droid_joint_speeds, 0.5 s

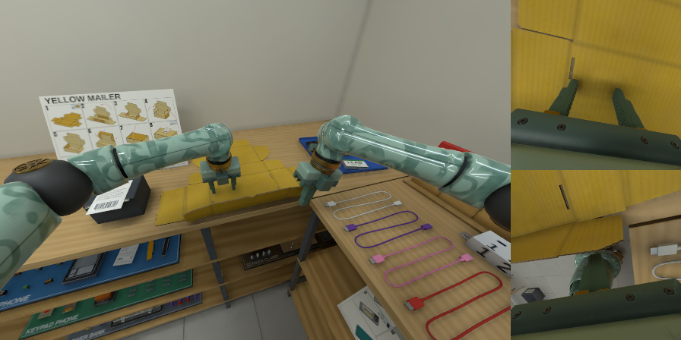R joints 99 37 -83 92 129 -103 72, 548 -142 40, -6 23 -97, 25 -94 -24, 0. L joints 100 20 -89 78 107 -103 106, 629 107 16, 21 6 -98, 27 -96 0, 56. Torso joints 214. Base. Head 0 37. Camera 206 0 412, 80 0 -60, 0 -100 0

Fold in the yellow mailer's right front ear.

[0.04, -0.40, 0.05, -0.84, 0.06, -0.16, -0.40, 1.00, 0.00, 0.00, 0.00, 0.00, 0.00, 0.00, 0.00, 0.49, 0.000, 0.000, 0.000, 0.000, 0.00, 0.00]
